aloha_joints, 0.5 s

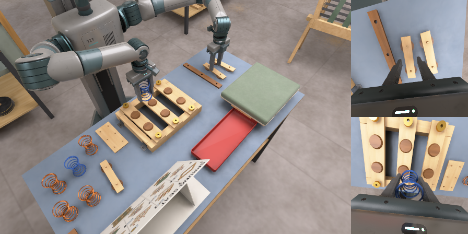R joints 120 20 -106 113 -65 76 87, 491 -28 992, 0 -1 -100, -2 -100 1, 59. L joints 104 68 -102 107 95 -90 -146, 546 441 909, 0 0 -100, 8 100 0, 50. Torso joints 611. Base. Camera 1087 -395 1771, -42 39 -82, 70 71 -2
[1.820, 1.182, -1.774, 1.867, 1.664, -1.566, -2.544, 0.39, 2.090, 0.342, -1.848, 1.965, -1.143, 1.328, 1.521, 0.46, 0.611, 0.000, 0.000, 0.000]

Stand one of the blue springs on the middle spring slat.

[1.821, 1.182, -1.773, 1.868, 1.665, -1.566, -2.543, 0.39, 2.028, 0.274, -1.869, 1.940, -1.205, 1.276, 1.542, 0.37, 0.612, 0.000, 0.000, 0.000]
